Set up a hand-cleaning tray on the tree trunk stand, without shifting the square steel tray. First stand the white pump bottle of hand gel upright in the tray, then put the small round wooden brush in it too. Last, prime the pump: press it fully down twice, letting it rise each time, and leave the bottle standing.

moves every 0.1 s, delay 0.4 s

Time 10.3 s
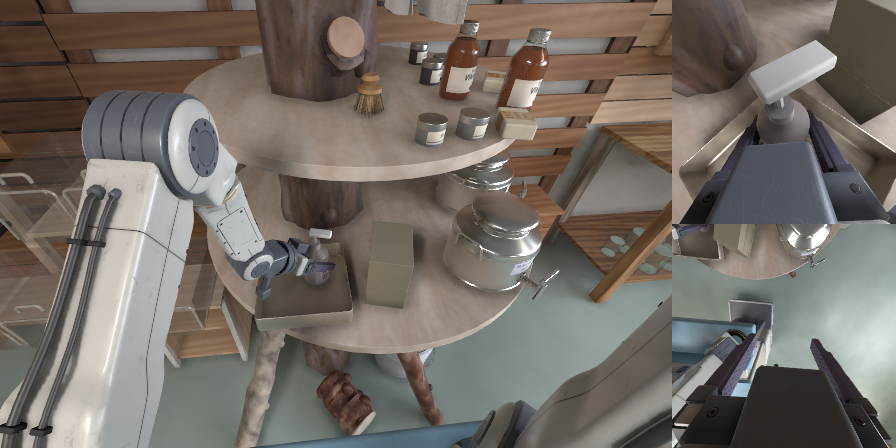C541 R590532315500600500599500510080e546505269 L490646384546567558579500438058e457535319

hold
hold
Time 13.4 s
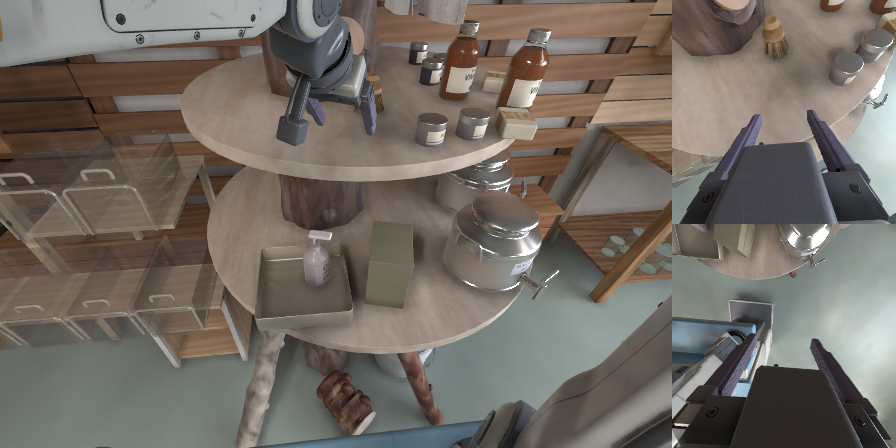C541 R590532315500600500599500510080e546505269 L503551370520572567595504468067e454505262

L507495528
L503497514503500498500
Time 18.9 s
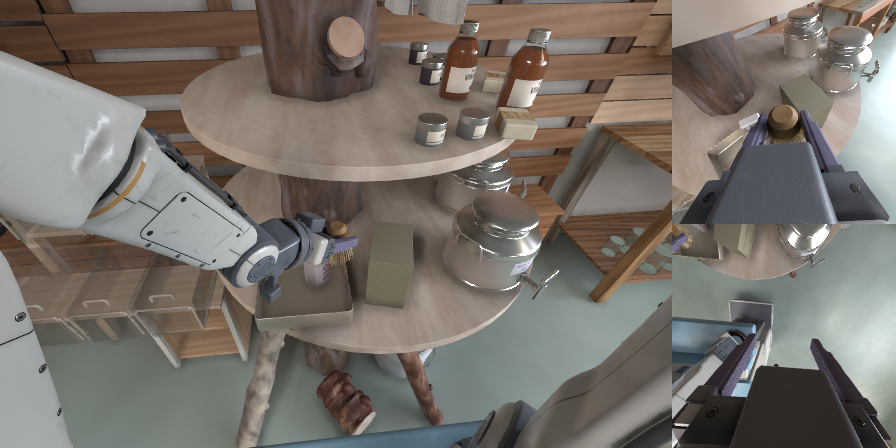C541 R590532315500600500599500510080e546505269 L500603359546556569583501444046e456507272

L458552504501504499500
L468551506
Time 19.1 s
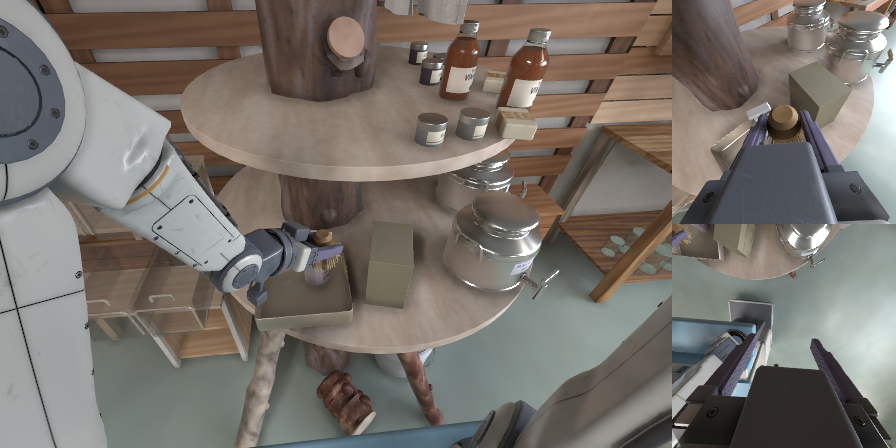C541 R590532315500600500599500510080e546505269 L493612363546557568582501443046e457510283

L478547507502502499500
L488540505
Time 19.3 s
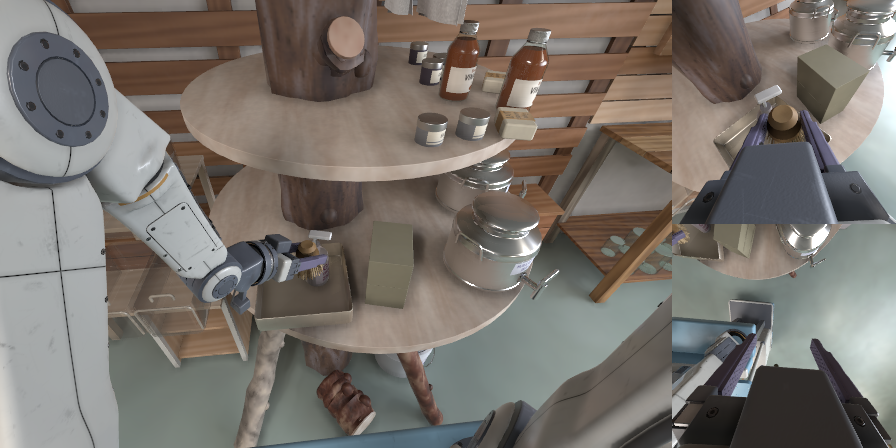C541 R590532315500600500599500510080e546505269 L485620364548557567581501441046e454514293

L494533503
L498521501
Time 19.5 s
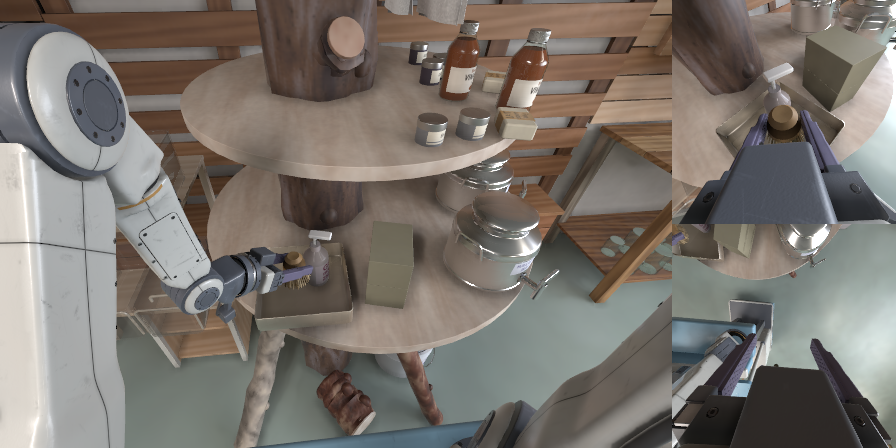C541 R590532315500600500599500510080e546505269 L478629364550556566579500439046e449520303

hold
hold
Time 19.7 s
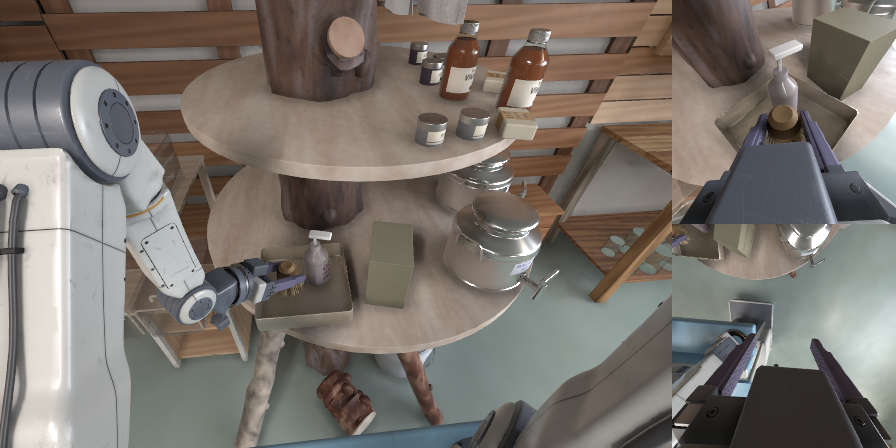C541 R590532315500600500599500510080e546505269 L475637365551555566579500438046e444527312

hold
hold
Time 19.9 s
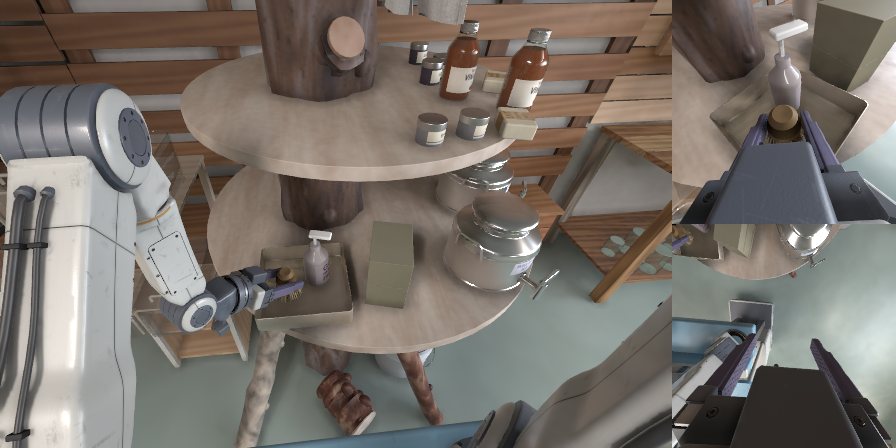C541 R590532315500600500599500510080e546505269 L474642366552555566579501438046e442533317

L500506500
L500513500
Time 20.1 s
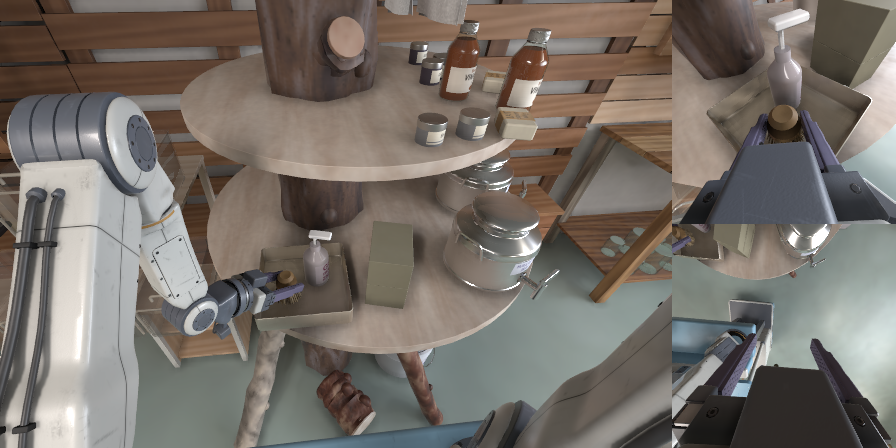C541 R590532315500600500599500510080e546505269 L474644366551555566579501438046e442536319

L500517500
L500516500
L500511499
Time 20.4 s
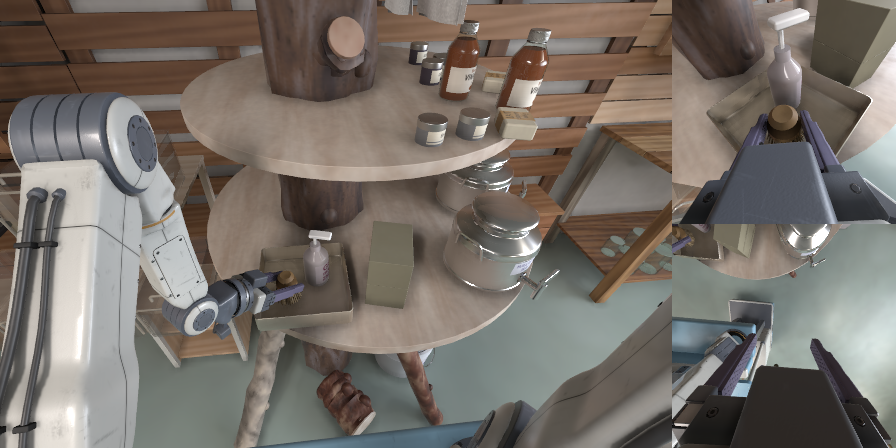C541 R590532315500600500599500510080e546505269 L474644366551555566579501438046e442536319

L500507500
L500504500
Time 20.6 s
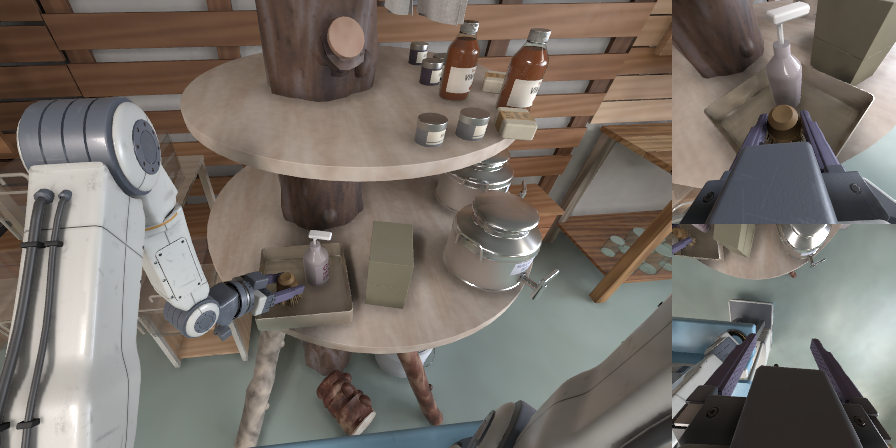C541 R590532315500600500599500510080e546505269 L474646366552555566579501438046e442537320

L500502500500500499516
hold
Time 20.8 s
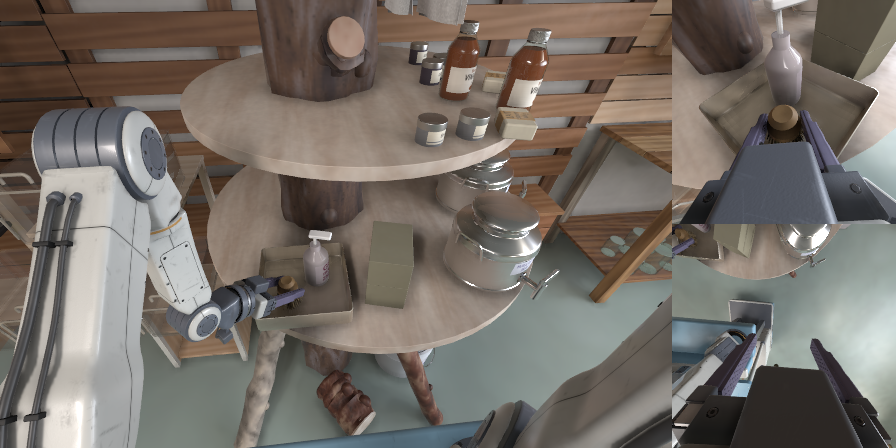C541 R590532315500600500599500510080e546505269 L474649366552555566579501438046e441540323

hold
hold
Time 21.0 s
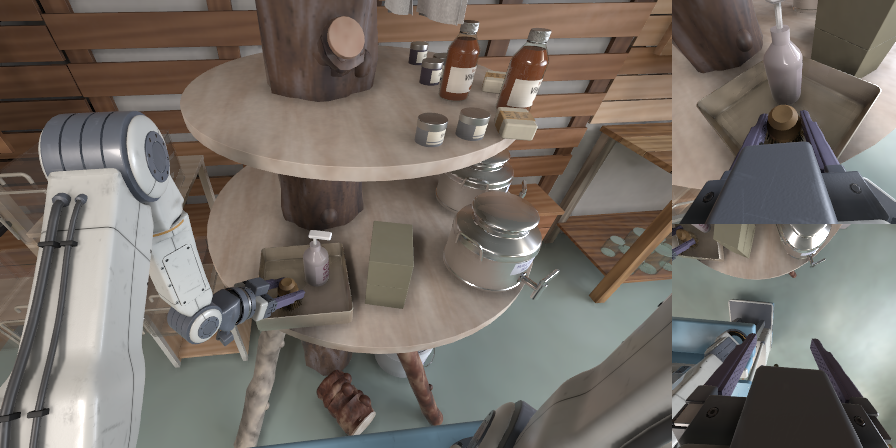C541 R590532315500600500599500510080e546505269 L474650366552554566579501438046e441542324

hold
hold
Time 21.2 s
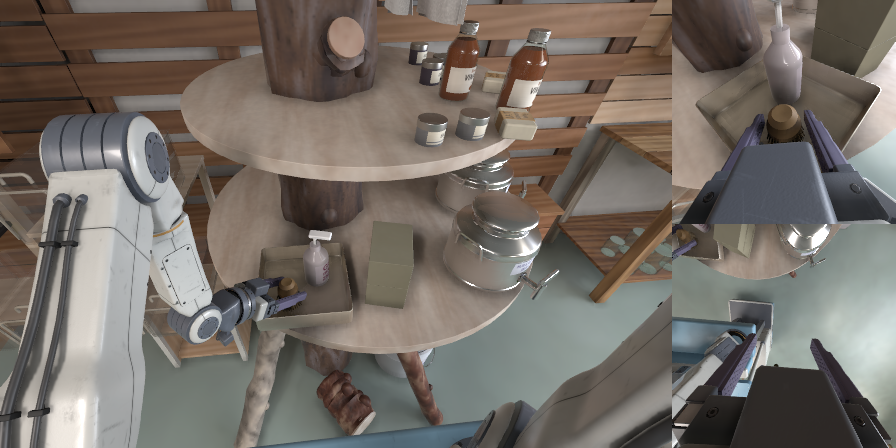C541 R590532315500600500599500510080e546505269 L474650366552554566579500438062e441542324

L497486496
L494471493
L496454496500501500500
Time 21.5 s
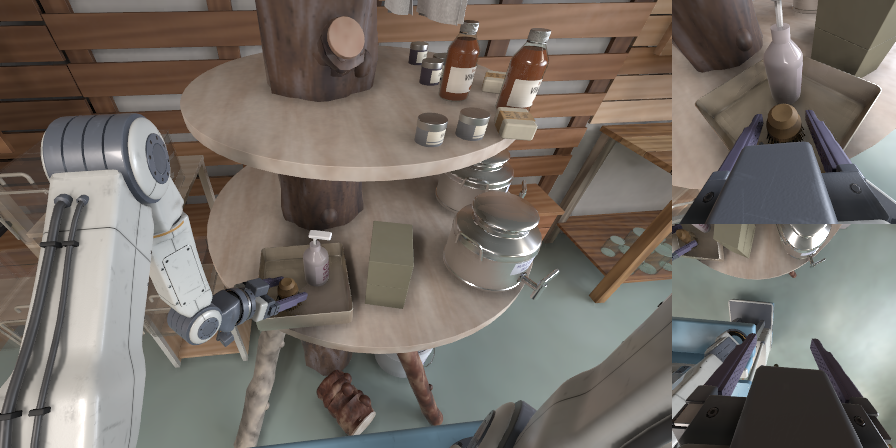C541 R590532315500600500599500510080e546505269 L474650366552554566579500438062e441542324

L501445502500502499460
L508440510500502498460
L513440514500501498460
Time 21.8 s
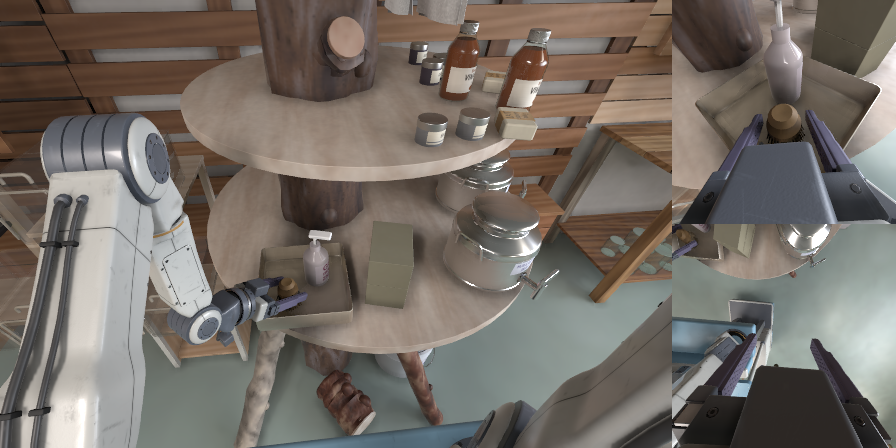C541 R590532315500600500599500510080e546505269 L474650366552554566579500438062e441542323

L520444519501500498477
L525450523501497498500
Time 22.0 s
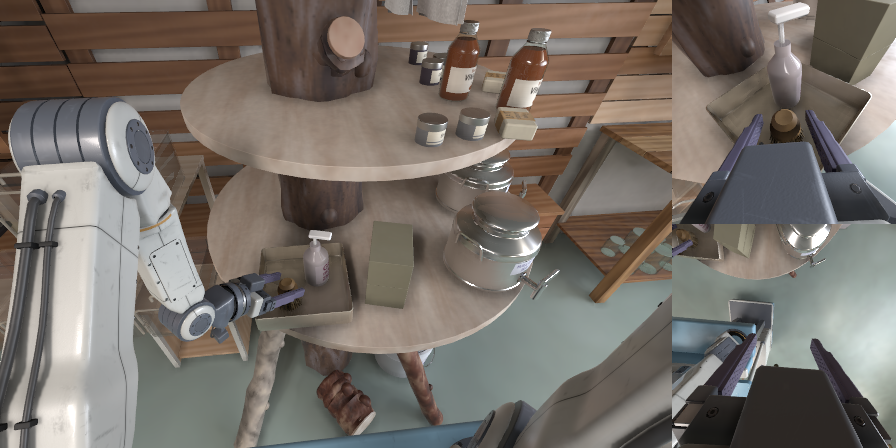C541 R590532315500600500599500510080e546505270 L473643365552554566579500438062e440535319

L527463526502495499500
L526475528502494500500
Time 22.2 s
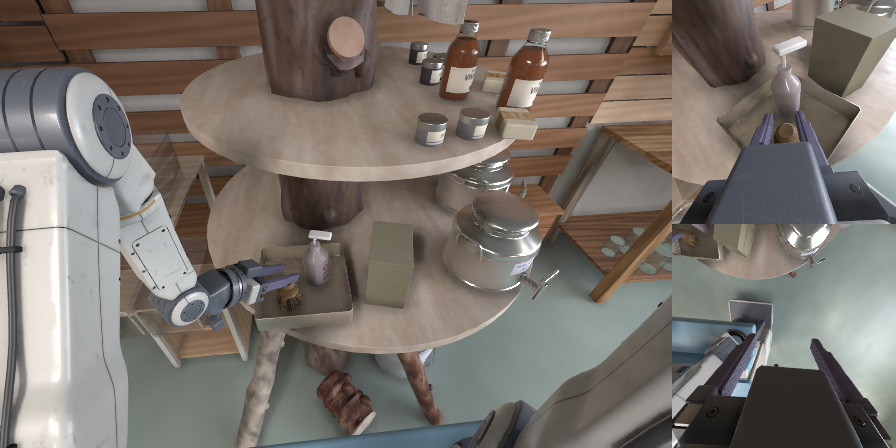C541 R590532315500600500599500510080e546505269 L474633366553554565578499437023e442527311

L523487525502494501500
L518494522501495501500
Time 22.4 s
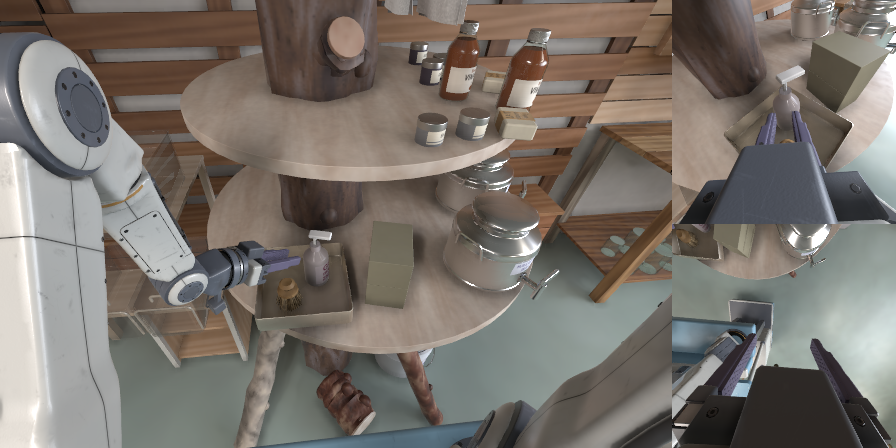C541 R590532315500600500599500510080e546505269 L476623369554553565578498437022e445520303

L512498513
hold
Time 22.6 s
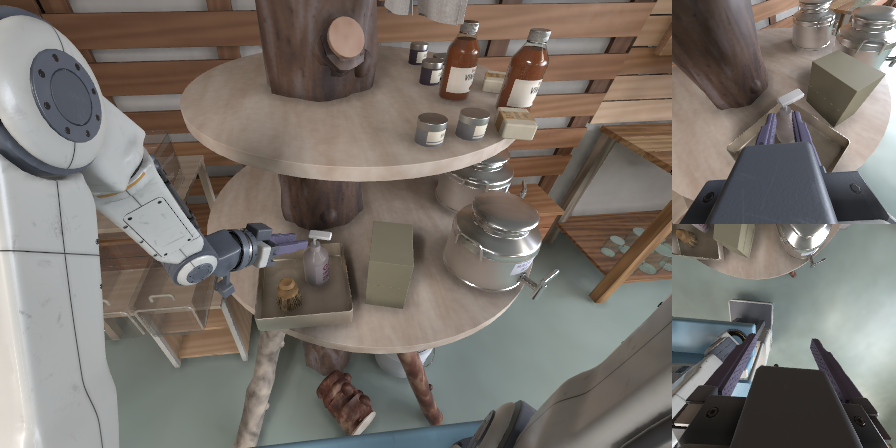C541 R590532315500600500599500510080e546505269 L481616373553552567579498439017e448517299

hold
hold
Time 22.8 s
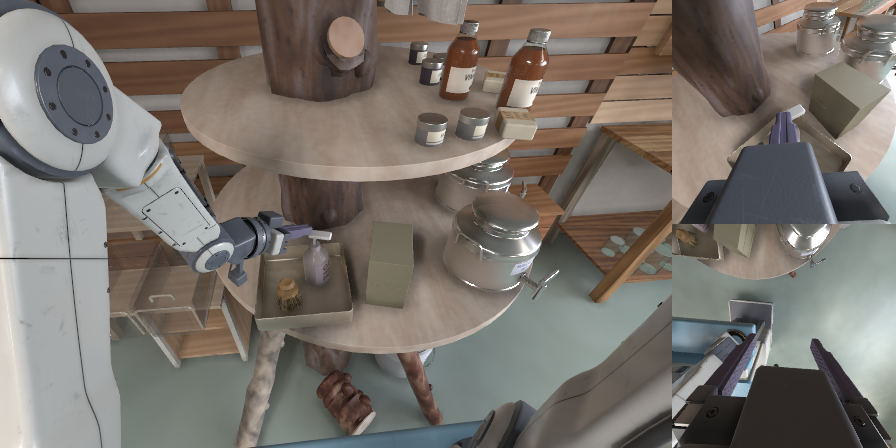C541 R590532315500600500599500510080e546505269 L485613378550552569581499442000e452516298

hold
L499508500
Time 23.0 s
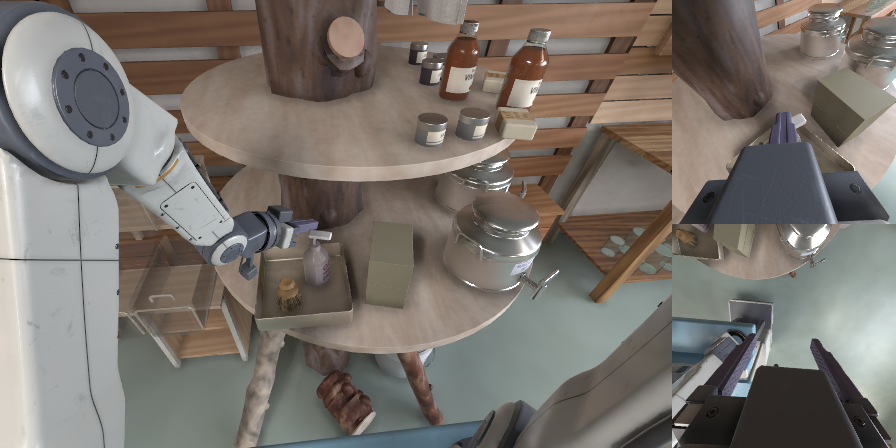C541 R590532315500600500599500510080e546505269 L487613380548552571583500444000e453517298

L499516500
L499522500
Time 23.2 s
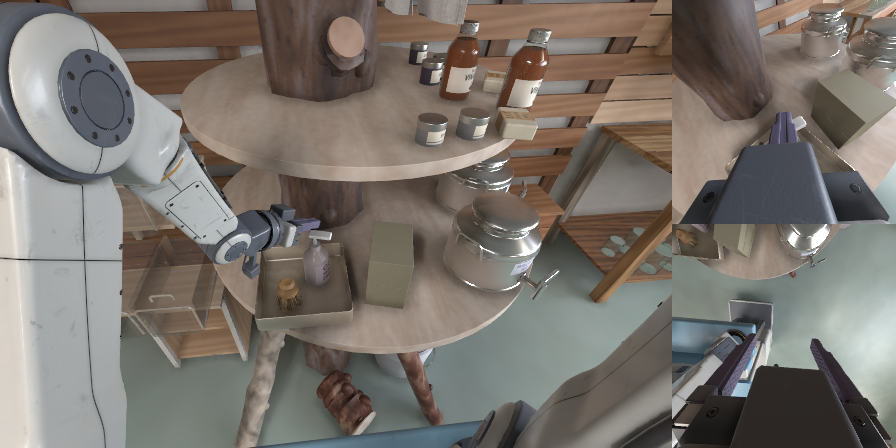C541 R590532315500600500599500510080e546505269 L488613381548552571583500444000e454517298

L499522499
L499521498
L499523497
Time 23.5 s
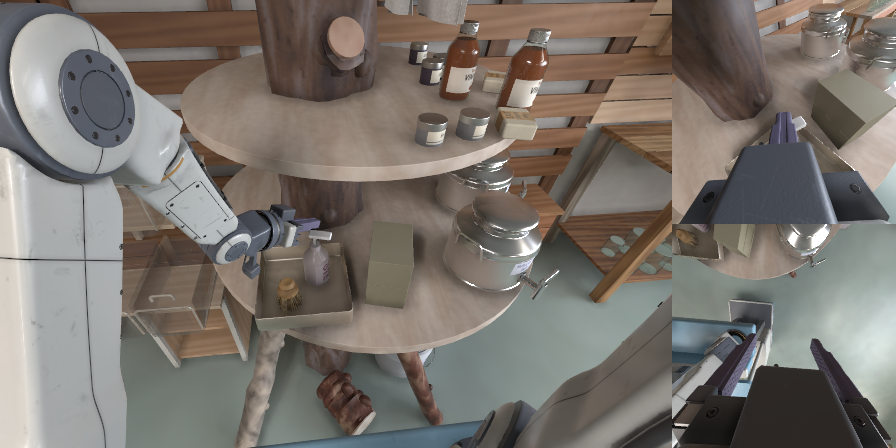C541 R590532315500600500599500510080e546505270 L488613381548552571583500444000e454517299

L499525497
L498524497
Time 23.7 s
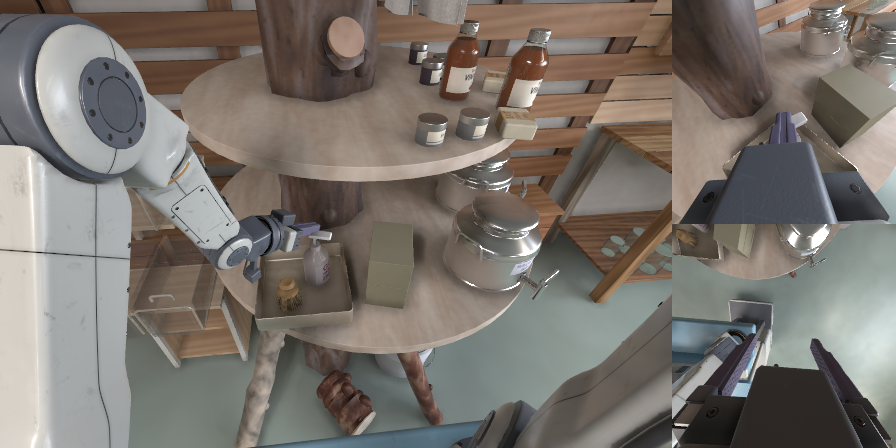C541 R590532315500600500599500510080e546505269 L488617381548552571583500444000e454519302

L498521496
hold
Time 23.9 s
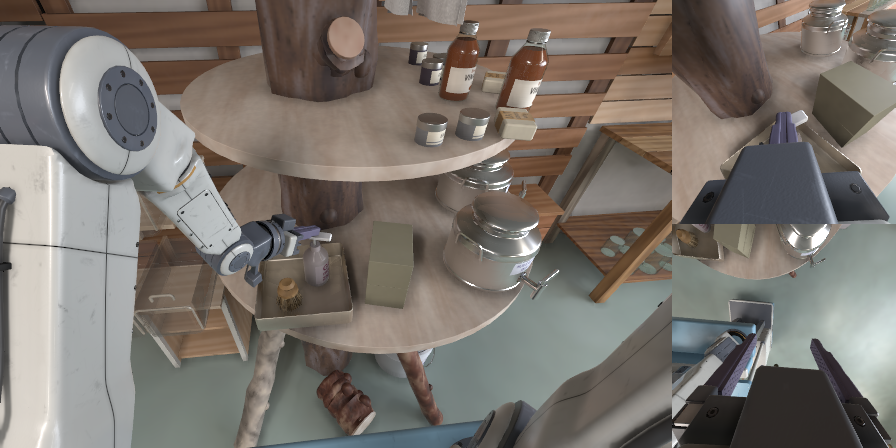C541 R590532315500600500599500510080e546505270 L488619381548551571583500444000e454521304

hold
hold
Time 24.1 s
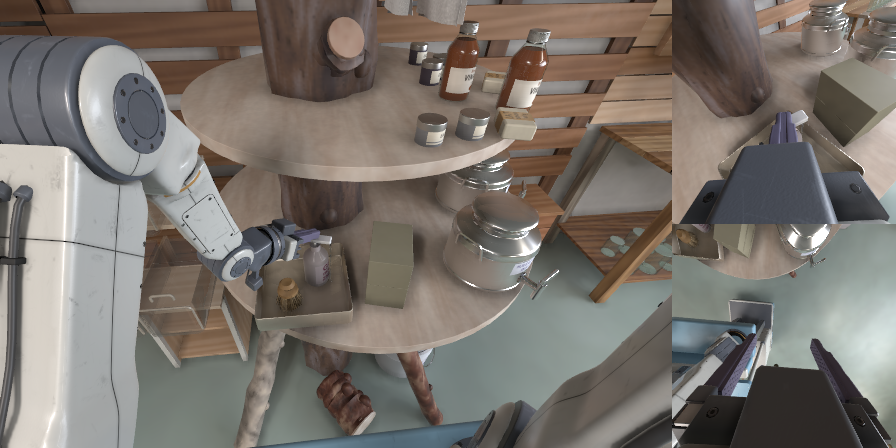C541 R590532315500600500599500510080e546505270 L488621381549549572583501444000e454522307

hold
L500512496
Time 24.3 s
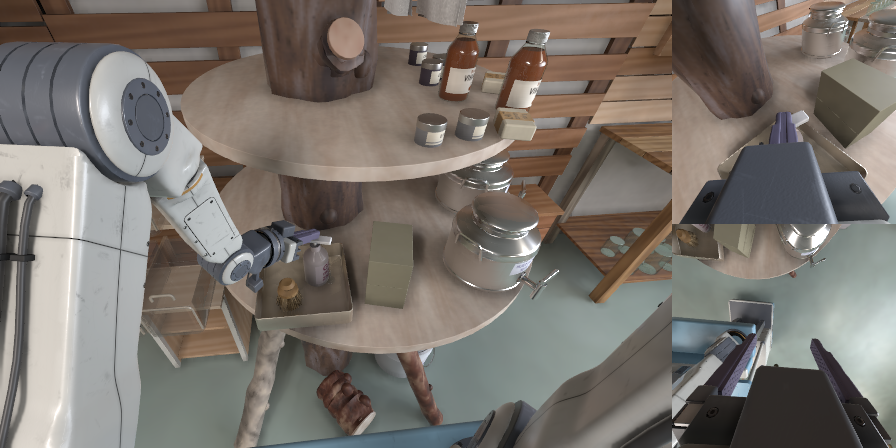C541 R590532315500600500599500510080e546505270 L487621382549547573583501444000e454524308

L501502497
L502494498
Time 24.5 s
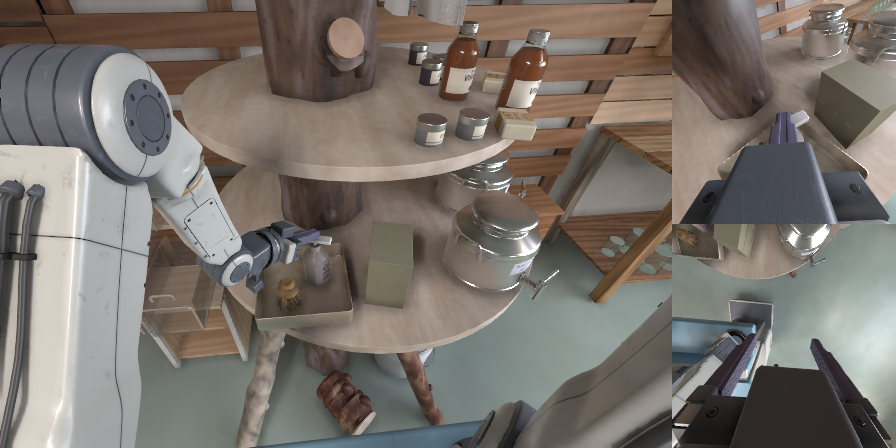C541 R590532315500600500599500510080e546505270 L487621382549546574583501444000e454524308

L502487500
L501489499
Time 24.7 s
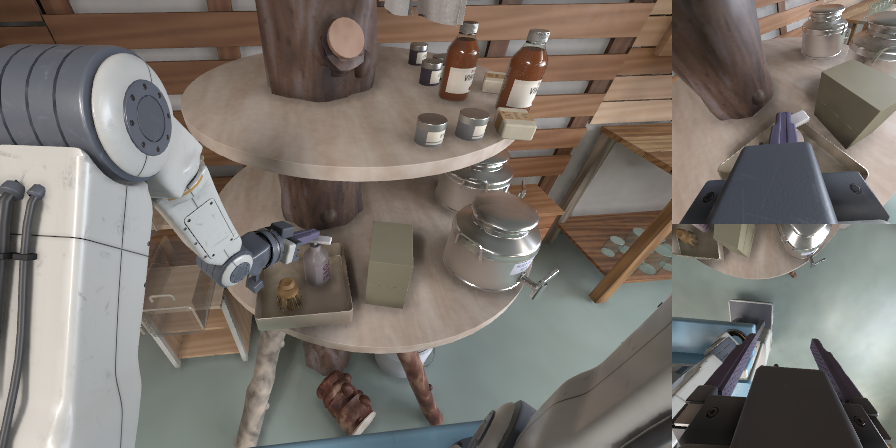C541 R590532315500600500599500510080e546505270 L487621382549546574583501444000e454524308

L500492500
L500495500
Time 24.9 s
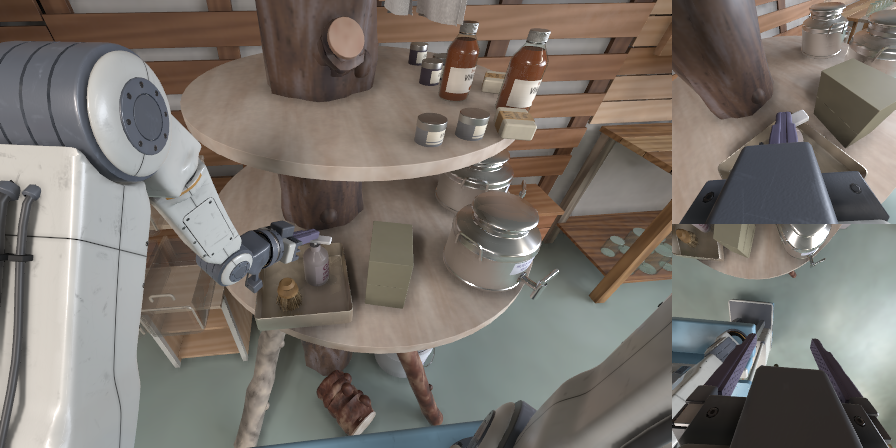C541 R590532315500600500599500510080e546505270 L487621381549548573583500444000e454523307

hold
hold
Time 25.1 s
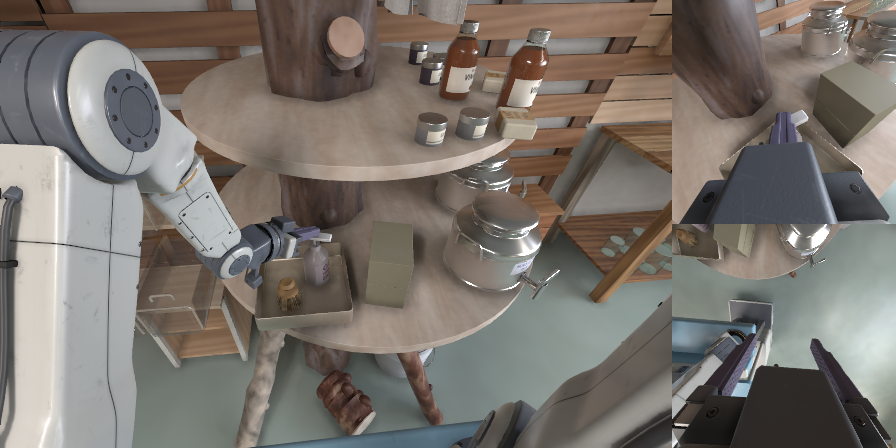C541 R590532315500600500599500510080e546505270 L488618381549550572583500444000e454521304

L500499500
hold
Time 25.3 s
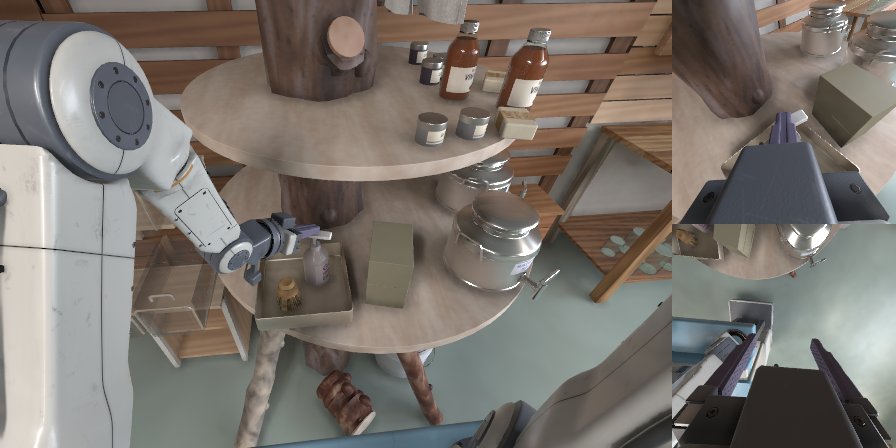C541 R590532315500600500599500510080e546505269 L488617381548551571583500444000e454519302

hold
L500509499
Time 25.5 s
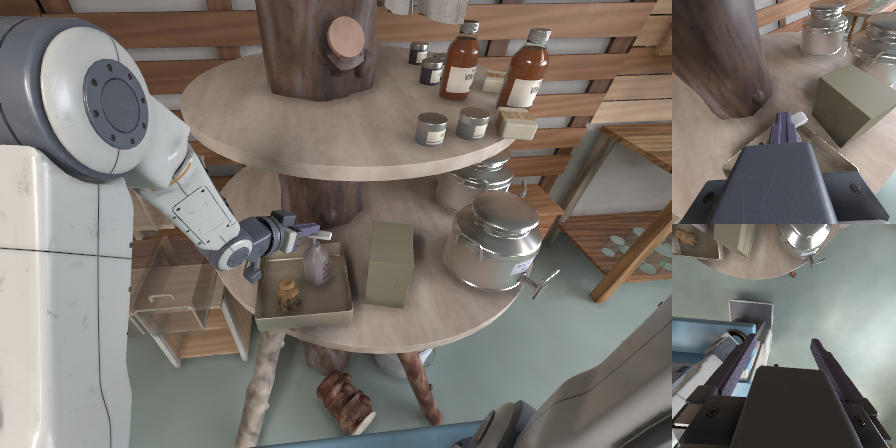C541 R590532315500600500599500510080e546505270 L488616381548551571583500444000e454519301

L500517499
L499523498
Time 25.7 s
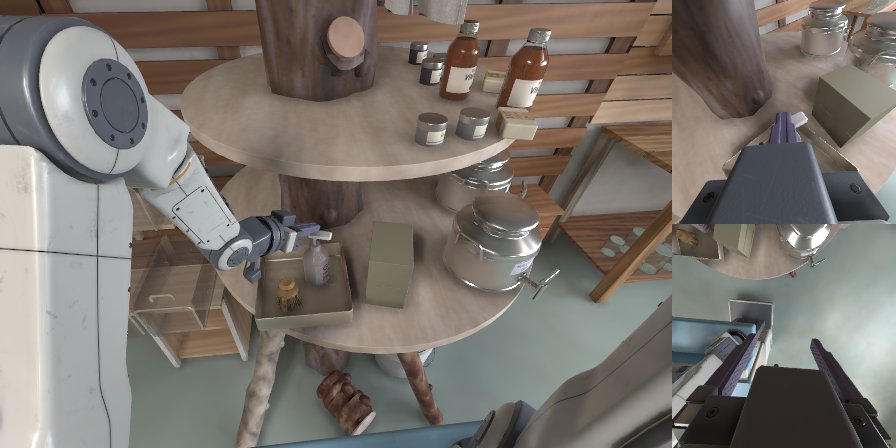C541 R590532315500600500599500510080e546505270 L488616381548552571583500444000e454519301

L498524498
L498525497
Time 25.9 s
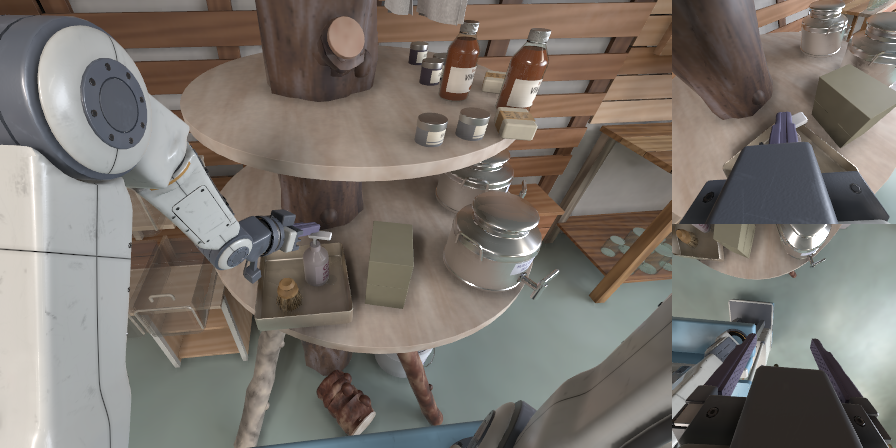C541 R590532315500600500599500510080e546505269 L488616381548552571583500444000e454519301

L498524497
L499521496
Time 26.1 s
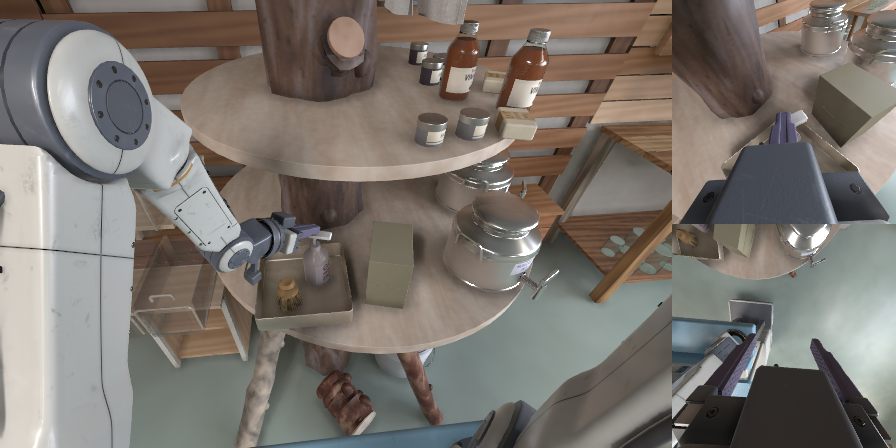C541 R590532315500600500599500510080e546505270 L488618381548551571583500444000e454520303

hold
L499521495
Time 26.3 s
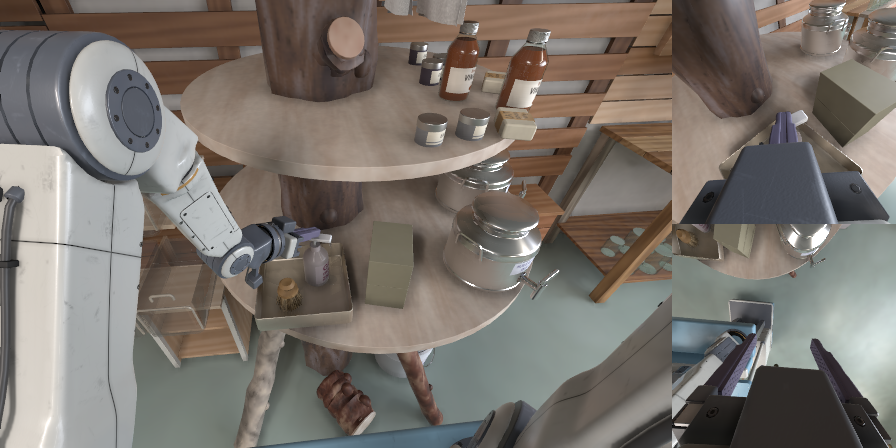C541 R590532315500600500599500510080e546505270 L488620381548550572583500444000e454522306

hold
hold
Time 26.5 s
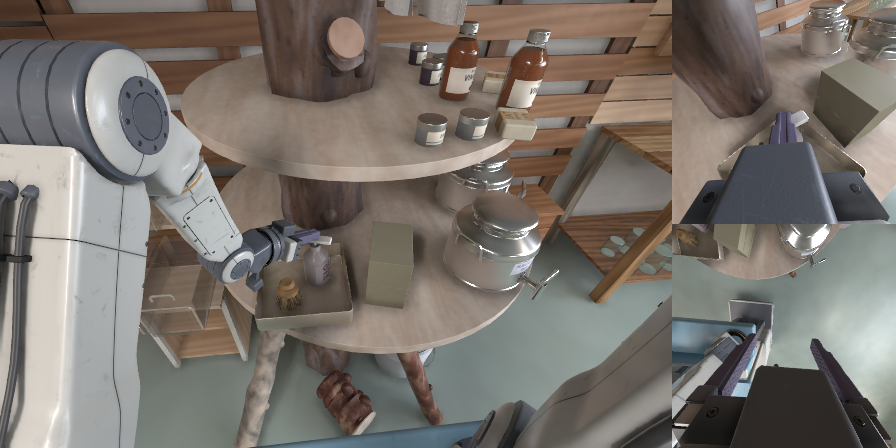C541 R590532315500600500599500510080e546505270 L488621382549548573583501444000e454523308

hold
L500511496
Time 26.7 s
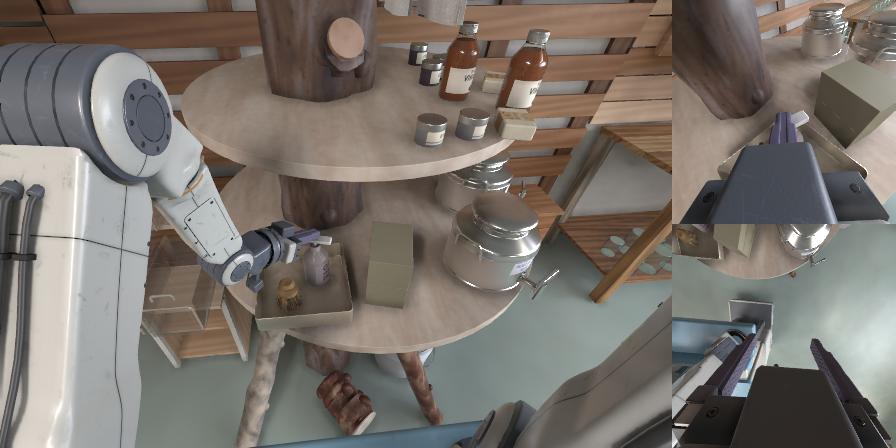C541 R590532315500600500599500510080e546505270 L487621382549547574583501444000e454524308

L500500497
L501491498
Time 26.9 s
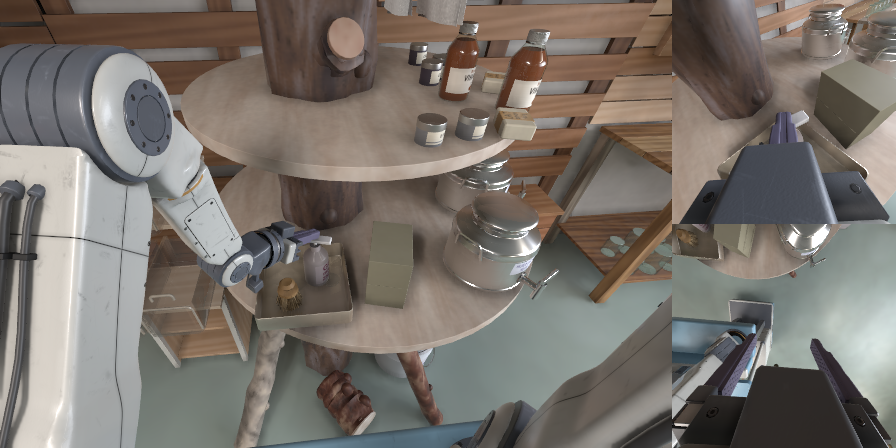C541 R590532315500600500599500510080e546505270 L487621382549546574583501444000e454524308

L501482499
L496475493
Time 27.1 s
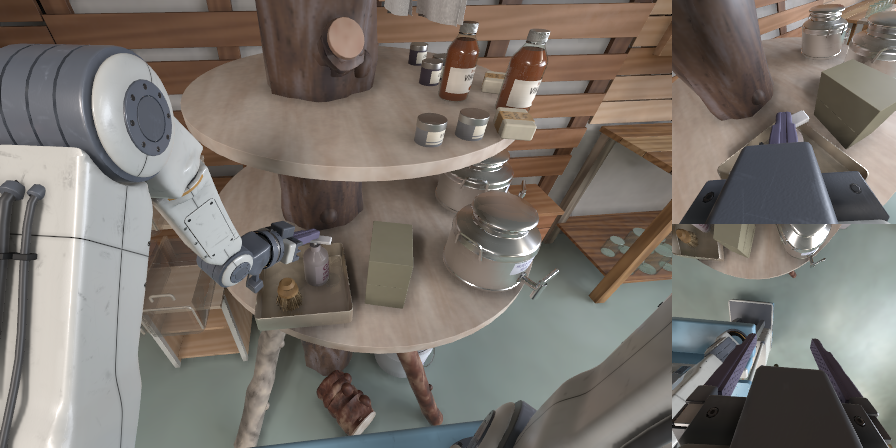C541 R590532315500600500599500510080e546505270 L487621382549546574583501444000e454524308

L490470486497501502540
L478472471497502502540
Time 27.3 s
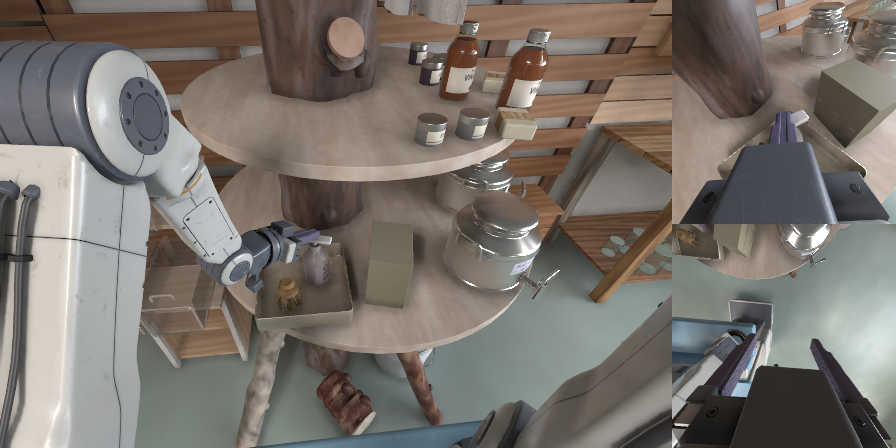C541 R590532315500600500599500510080e546505270 L487621381549548573583500444000e454523307

L469483459497502502540
L466495456497502502540
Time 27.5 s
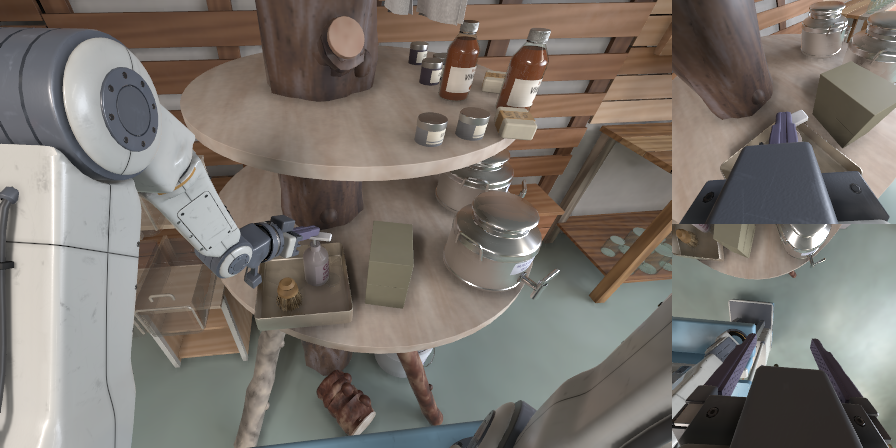C541 R590532315500600500599500510080e546505270 L488618381548550572583500444000e454520303

L471501461497502502534
L481502475
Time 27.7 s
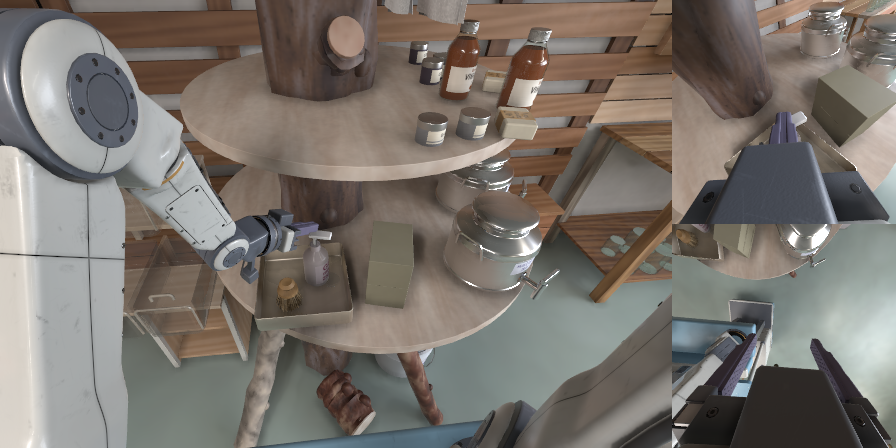C541 R590532315500600500599500510080e546505269 L486613379548551571583500444006e453516298

hold
L497501496
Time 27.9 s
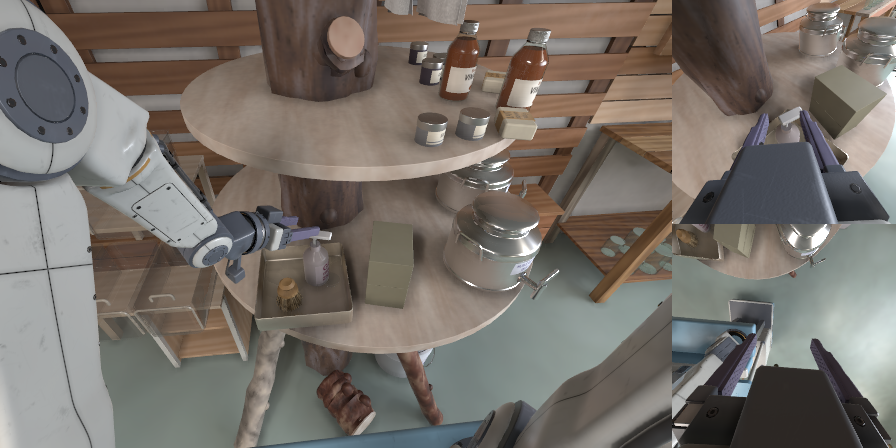C541 R590532315500600500599500510080e546505270 L482610373548553569582500443046e450513291

hold
hold
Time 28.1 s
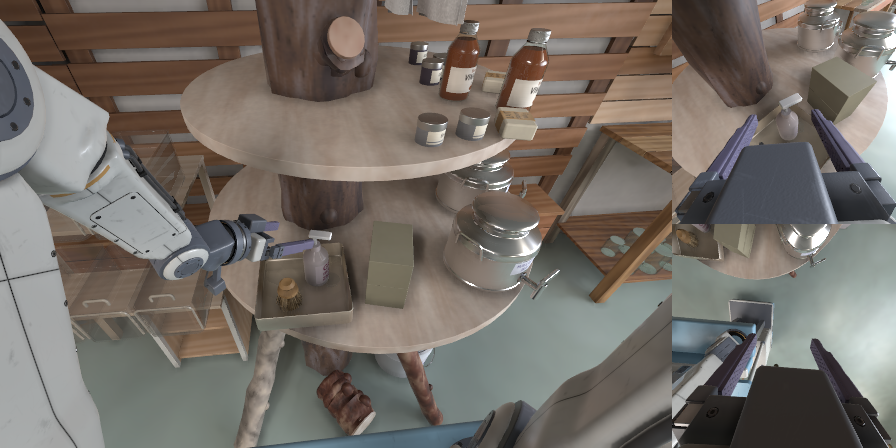C541 R590532315500600500599500510080e547505270 L476609366548555568581500442080e448511286

hold
hold
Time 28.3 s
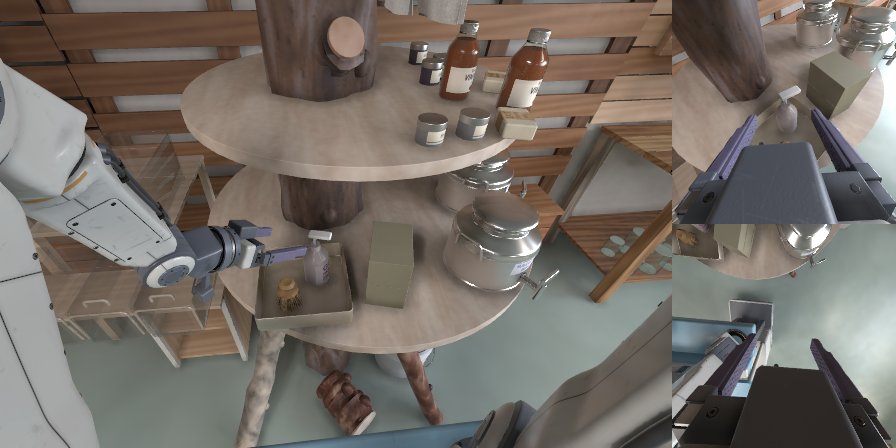C541 R590532315500600500599500510080e547505270 L474610363549556567581500441080e447510285

hold
hold
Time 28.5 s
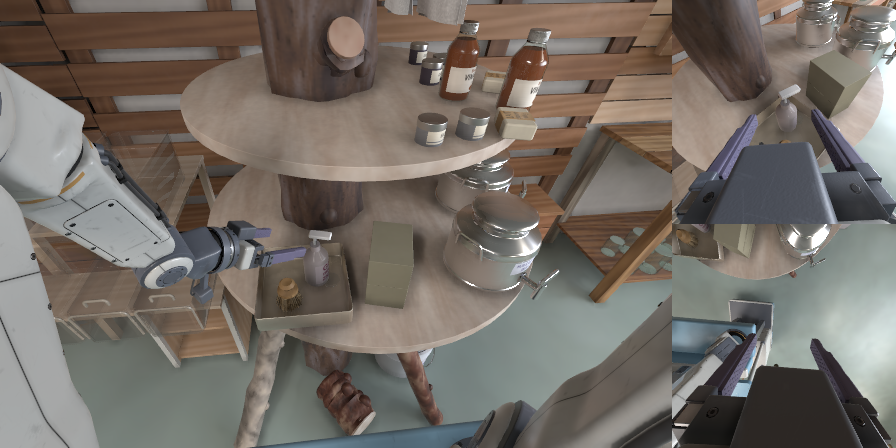C541 R590532315500600500599500510080e546505269 L474610363549556567581500441080e447510285

hold
hold
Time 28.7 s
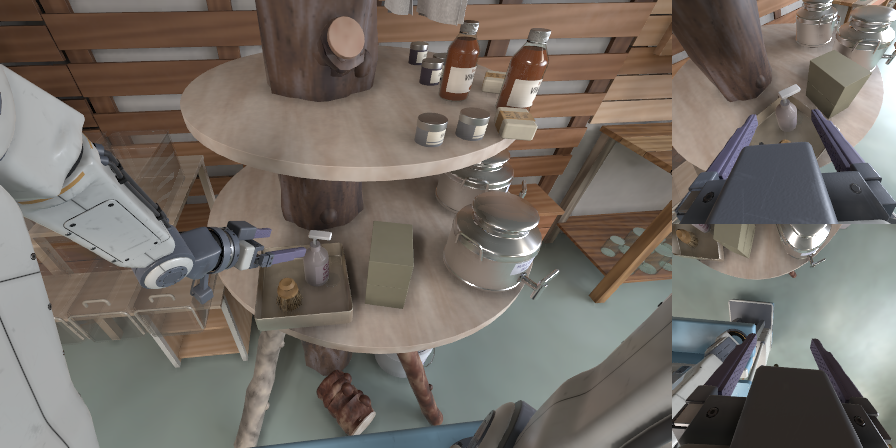C541 R590532315500600500599500510080e546505269 L474610363549556567581500441080e447510285

hold
hold
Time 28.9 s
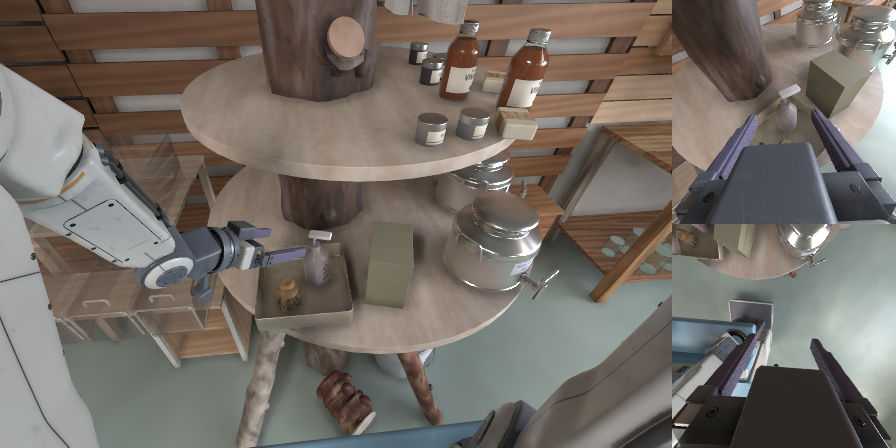C541 R590532315500600500599500510080e546505269 L474610363549556567581500441080e447510285

hold
hold
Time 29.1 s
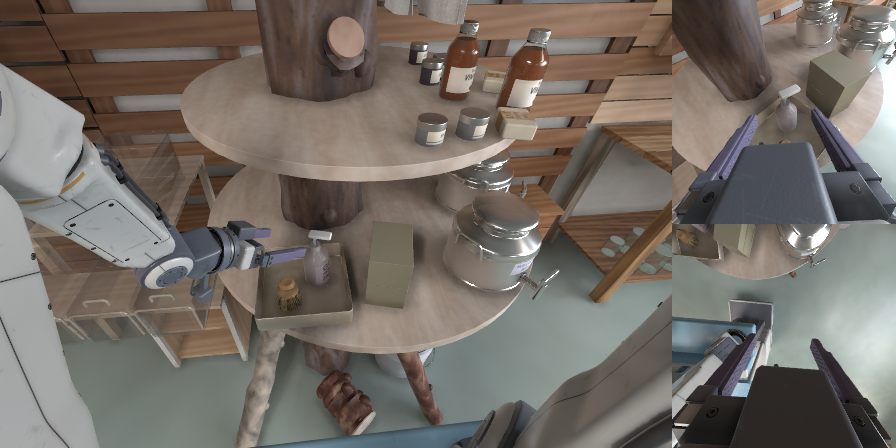C541 R590532315500600500599500510080e546505269 L474610363549556567581500441080e447510285

hold
hold
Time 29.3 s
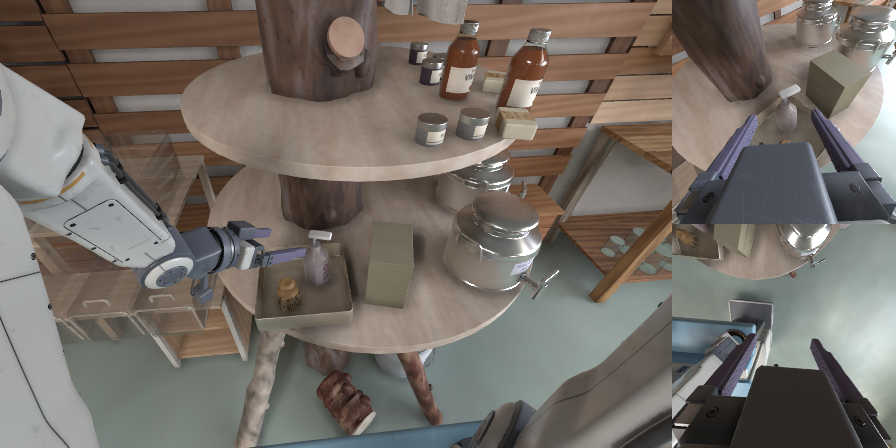C541 R590532315500600500599500510080e546505269 L474610363549556567581500441080e447510285

hold
hold
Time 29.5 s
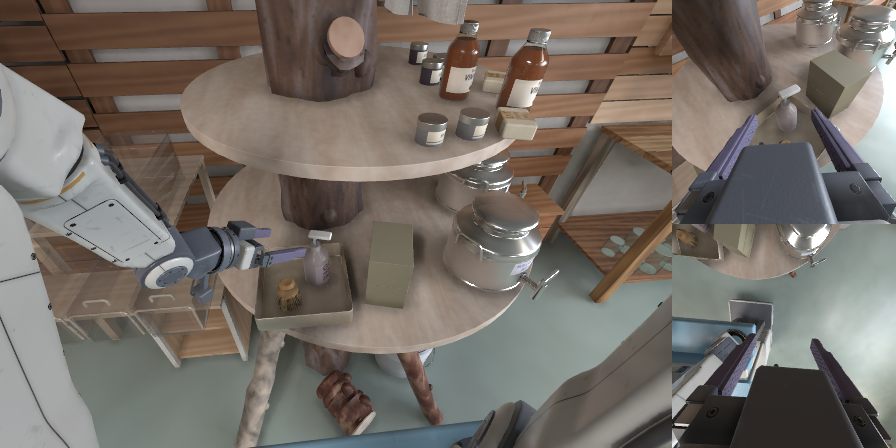C541 R590532315500600500599500510080e546505269 L474610363549556567581500441080e447510285

hold
hold
